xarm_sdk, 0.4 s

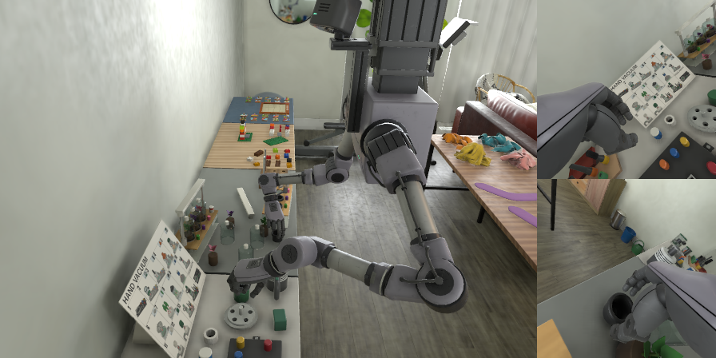R 327 -328 49, 0 1 -100, -34 94 0, 62, tips 15 8 124, 24 85 125, 5 85 125, -11 40 66, -27 38 60. L 399 350 323, 16 -5 -99, -95 25 -17, 23, tips 15 -28 124, 22 -66 125, 5 -66 125, -11 -40 66, -27 -38 60. Base. Camera 310 1169 1092, 4 -89 -46, -100 -5 1
right.set_servo_cartesian([327.0, -328.1, 49.0, 179.7, 0.2, -160.1])
right.set_gripper_position(550)
right.move_thumb(14.7, 8.0, 124.2)
right.move_index(24.0, 85.0, 125.4)
right.move_middle(5.0, 85.2, 125.4)
right.move_ring(-11.3, 40.2, 65.9)
right.move_little(-27.1, 37.9, 59.6)
left.set_servo_cartesian([399.4, 350.4, 322.6, -170.2, -0.1, -104.8])
left.set_gripper_position(208)
left.move_thumb(15.1, -27.6, 124.2)
left.move_index(22.2, -66.1, 125.1)
left.move_middle(5.0, -66.1, 125.4)
left.move_ring(-11.3, -40.0, 65.9)
left.move_little(-27.0, -37.6, 59.7)
base.move(0.0, 0.0, 0.0)

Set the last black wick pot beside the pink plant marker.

right.set_servo_cartesian([326.7, -328.1, 40.5, 180.2, 0.2, -160.1])
right.set_gripper_position(424)
right.move_thumb(14.8, 15.6, 124.3)
right.move_index(23.7, 77.1, 125.4)
right.move_middle(5.0, 77.3, 125.5)
right.move_ring(-11.4, 40.2, 66.0)
right.move_little(-27.2, 38.1, 59.7)
left.set_servo_cartesian([399.5, 350.1, 322.5, -170.2, -0.1, -104.8])
left.set_gripper_position(209)
left.move_thumb(15.1, -27.9, 124.2)
left.move_index(21.8, -65.3, 125.1)
left.move_middle(5.0, -65.9, 125.4)
left.move_ring(-11.3, -40.0, 66.0)
left.move_little(-27.1, -37.5, 59.8)
